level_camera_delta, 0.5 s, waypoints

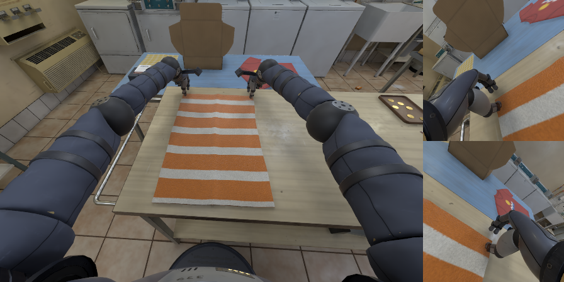R 196 450 691, 0 99 14, 6 -14 99, 28, tips 15 25 124, 24 68 126, 6 68 125, -10 40 66, -22 39 60. L -131 451 711, 0 99 14, -6 14 -99, 27, tips 15 -26 124, 23 -68 125, 6 -68 125, -10 -40 66, -21 -39 60. Base. Head 3 50. Camera 1334, 0 77 64, 100 0 0

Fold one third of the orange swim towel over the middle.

R500506500500500500501t500500500i500500500m500500500r500500499l500500500 L500506500500501499501t500500500i500500500m500500500r500500500l500500499 B500500499
